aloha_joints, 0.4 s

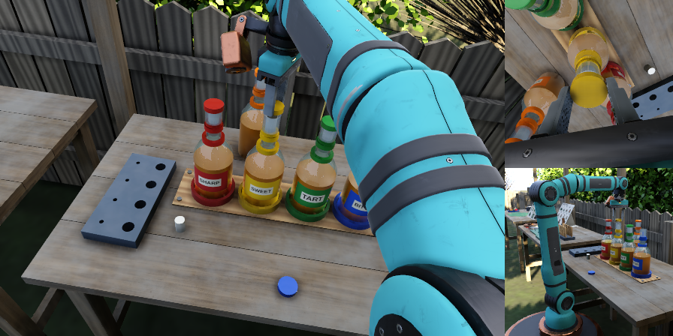R joints 2 -10 101 0 90 -54, 549 -20 309, 0 1 -100, -79 62 1, 43. Camera -23 169 691, 70 -19 -69, -18 -98 9
[0.043, -0.179, 1.757, 0.006, 1.566, -0.947, 0.39]

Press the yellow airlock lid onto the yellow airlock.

[0.043, -0.178, 1.758, 0.004, 1.563, -0.947, 0.28]
